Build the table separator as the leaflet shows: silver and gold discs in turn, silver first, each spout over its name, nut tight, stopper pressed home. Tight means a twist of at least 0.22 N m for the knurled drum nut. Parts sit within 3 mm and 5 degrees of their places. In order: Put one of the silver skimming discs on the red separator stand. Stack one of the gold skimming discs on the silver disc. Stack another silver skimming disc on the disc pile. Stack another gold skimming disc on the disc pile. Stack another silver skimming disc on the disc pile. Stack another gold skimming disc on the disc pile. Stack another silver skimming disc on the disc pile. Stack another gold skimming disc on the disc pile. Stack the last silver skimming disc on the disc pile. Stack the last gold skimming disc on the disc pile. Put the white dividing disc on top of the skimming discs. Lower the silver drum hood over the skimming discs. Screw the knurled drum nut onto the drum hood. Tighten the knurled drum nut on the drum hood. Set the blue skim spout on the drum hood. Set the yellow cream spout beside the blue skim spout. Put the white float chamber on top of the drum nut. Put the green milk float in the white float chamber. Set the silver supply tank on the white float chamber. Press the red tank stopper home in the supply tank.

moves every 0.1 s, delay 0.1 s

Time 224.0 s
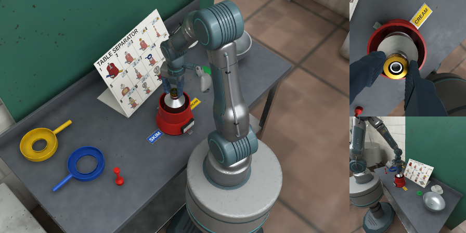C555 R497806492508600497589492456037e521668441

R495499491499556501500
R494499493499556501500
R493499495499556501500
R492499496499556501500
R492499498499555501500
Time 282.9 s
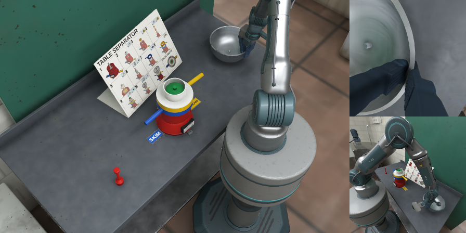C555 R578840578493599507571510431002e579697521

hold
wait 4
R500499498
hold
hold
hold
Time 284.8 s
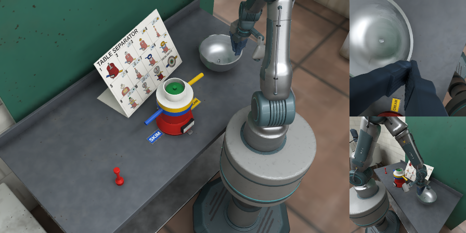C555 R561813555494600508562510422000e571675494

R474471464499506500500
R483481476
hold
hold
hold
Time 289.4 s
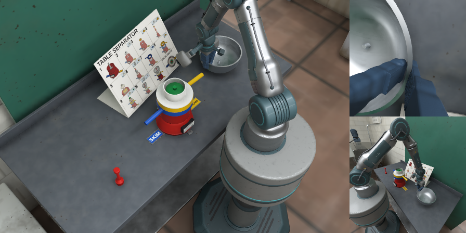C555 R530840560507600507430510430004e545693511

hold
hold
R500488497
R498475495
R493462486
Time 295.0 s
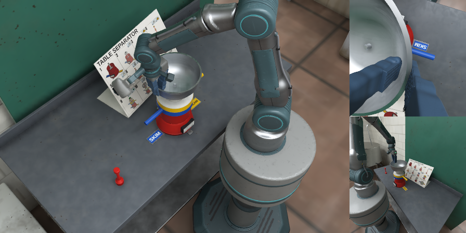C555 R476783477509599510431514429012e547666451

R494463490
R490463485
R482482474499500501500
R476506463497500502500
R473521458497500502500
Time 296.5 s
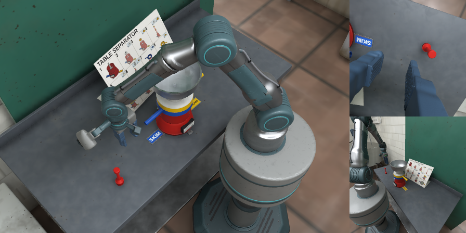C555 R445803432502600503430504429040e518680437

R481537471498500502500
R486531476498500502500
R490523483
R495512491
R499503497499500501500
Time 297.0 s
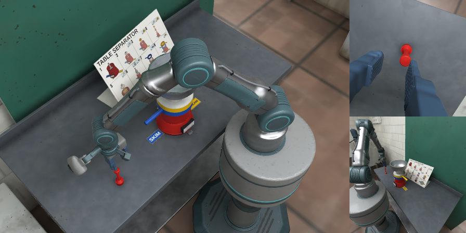C555 R436821418501600501430501429040e504692430

R501499500
hold
R501501501
R499508500
R498516500
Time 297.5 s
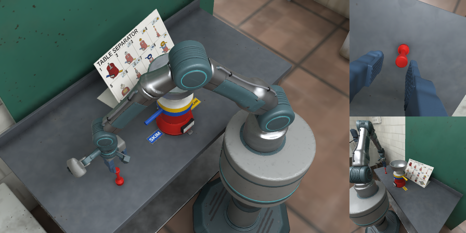C555 R435822417500600500430500428040e503693429

R499519500
R502518502
R503513502
R502508502
R501503501
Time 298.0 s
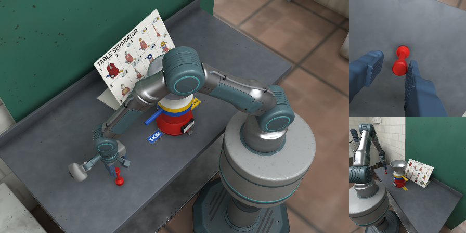C555 R434832417500600500430500429040e499698429

hold
hold
R502498500499500500460
hold
hold
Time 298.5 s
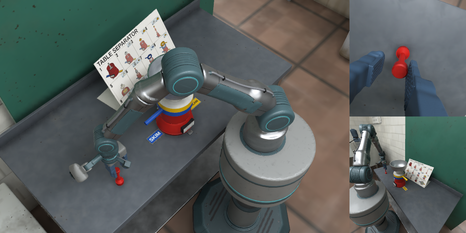C555 R435833417500600499430500429030e498699429

hold
hold
hold
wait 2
R501488501
R502476502
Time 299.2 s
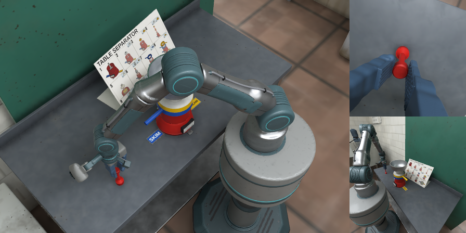C555 R435833417500600499430500429022e498698429

R507463508
R512455515
R515450520
R517450521501500500500
R518451522
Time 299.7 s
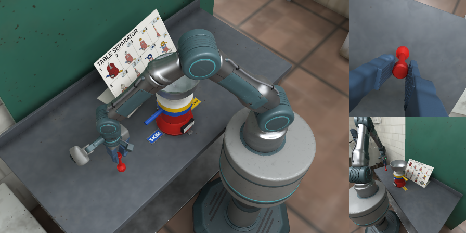C555 R439811424499600499430499429022e510686433

R518451522
R517451523
R518451524
R519452525
R520453525
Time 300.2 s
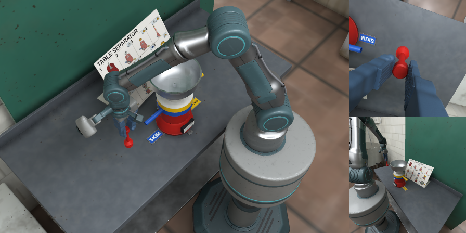C555 R448785436499600500430499428022e528673440

R521454527
R522455528
R523457530
R524460532
R526464535
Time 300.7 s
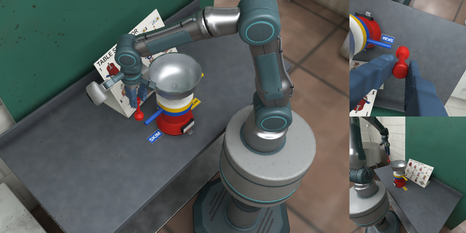C555 R460762451499600500430499428022e547665445

R528468537
R530477540
R532487543
R534496545
R534501546
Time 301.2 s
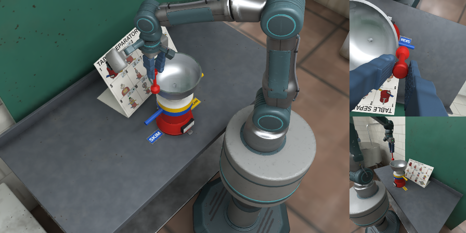C555 R475750472499600499430499428022e563662447

R534506546
R531511543
R523522530
R513531517
R505533507502500499500
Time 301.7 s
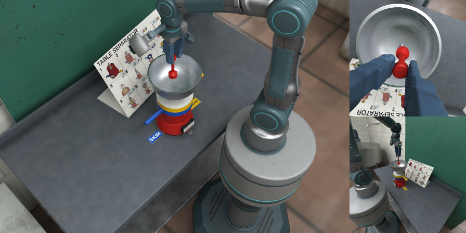C555 R490757492499600499430499429022e568662448

R502528502
R501516499
hold
hold
hold
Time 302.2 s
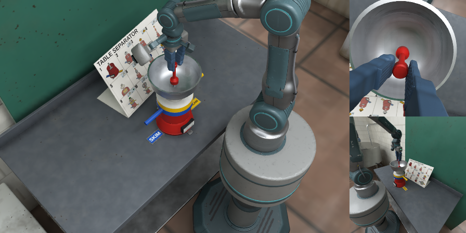C555 R490767493500600500430500429022e565662450

R502502499499500501500
R503505498498500501500
R503508498498500501500
R501509499
R501509499
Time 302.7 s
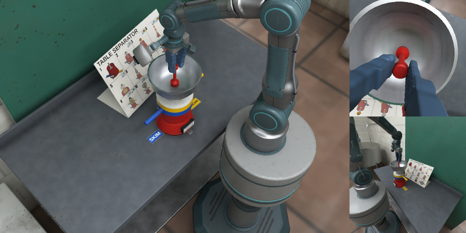C555 R491770492499600498430498429022e564662450

R501507499
R501506500
R501506500
R501509500
R501511500
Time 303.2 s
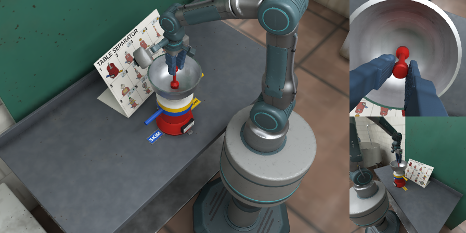C555 R491772492499600498430498429022e563662451

R501511499
hold
hold
R502507499
R502504500
R502500500
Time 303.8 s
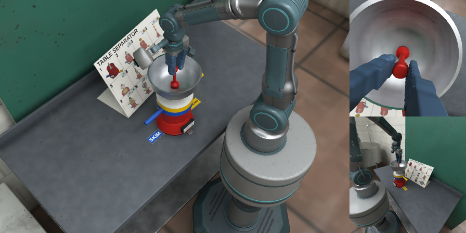C555 R491773492499600499430498429022e563662451

R502498500
R502497500
hold
hold
hold
R500499499
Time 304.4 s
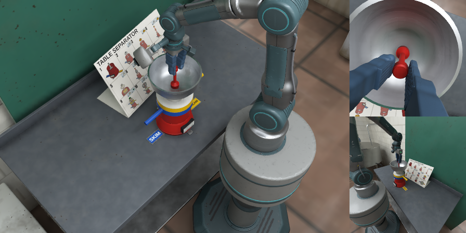C555 R491772493499600498430498429022e563662451

R500500498
hold
R501500499500500500518
hold
hold
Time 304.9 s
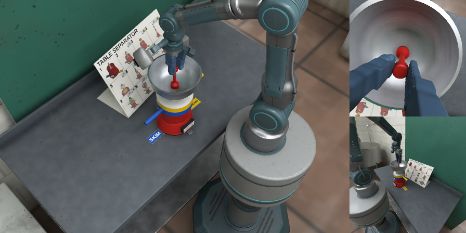C555 R491773492499600499430498429022e563662451

hold
hold
hold
R499486498
R498472497500500501540
R499458497500500501540
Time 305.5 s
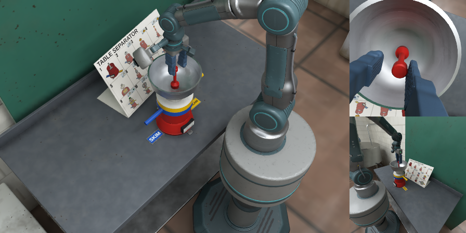C555 R491771492499600498430498429040e564662450

R500451498499500500540
R501455499499500500540
R501466499500500500521
R501481499
hold
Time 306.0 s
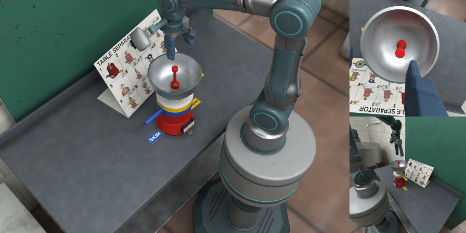C555 R490749491498600498430497429080e571662446

hold
hold
hold
hold
hold
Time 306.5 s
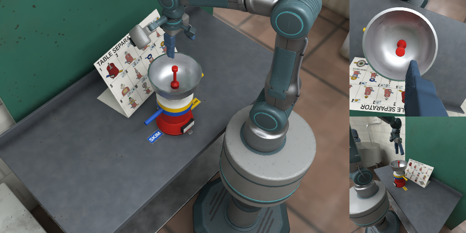C555 R490748491498600498430497429090e571662446

hold
hold
hold
hold
hold
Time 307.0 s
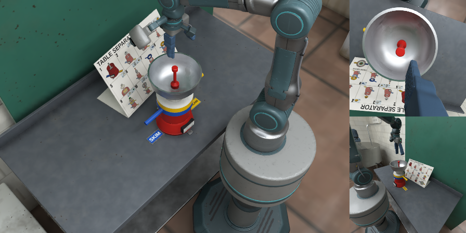C555 R490748491498600498430497429090e571662446

done
